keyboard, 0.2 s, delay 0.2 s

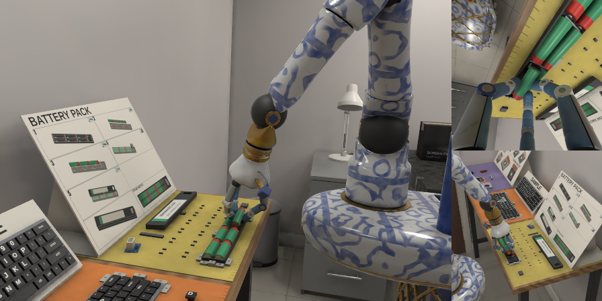R 38 340 861, -21 96 21, -94 -26 20, 17, tips 0 -20 147, 11 10 146, -11 10 145. Camera 378, 1 22 98, 100 -3 0

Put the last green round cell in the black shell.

> a1 f2 s2 x15
